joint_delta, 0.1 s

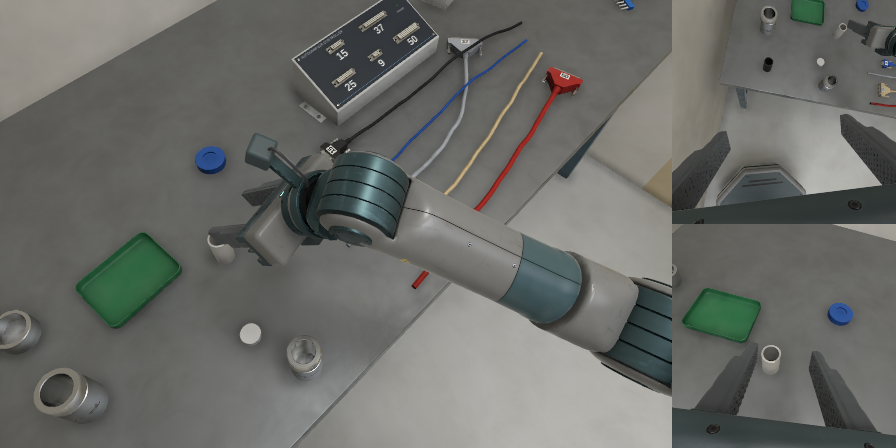R joints 35 22 -20 91 -160 73 19, 810 -286 929, 71 4 -71, 3 -100 -3, 60. L joints 165 3 -147 136 122 -14 -88, 465 40 1216, 39 -19 -90, 9 -97 24, 128. Torso joints 782. Camera 515 -87 1475, 28 -42 -86, -83 -55 0

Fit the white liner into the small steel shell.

R537479440433452486566500 L500501501500501499500500
